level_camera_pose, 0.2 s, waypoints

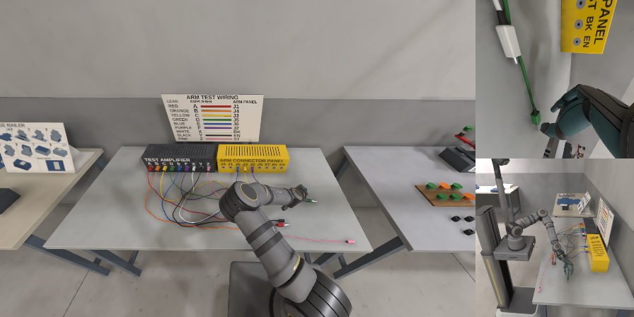R 349 721 463, 71 71 -6, 8 0 100, 14, tips 13 20 104, 12 58 105, 5 36 62. Base. Camera 760, 0 70 71, 100 0 0
R587680366571571494508500600014t500500500i500500500m500500500 B500500500

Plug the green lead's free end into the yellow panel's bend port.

R590687366571571494509500600015
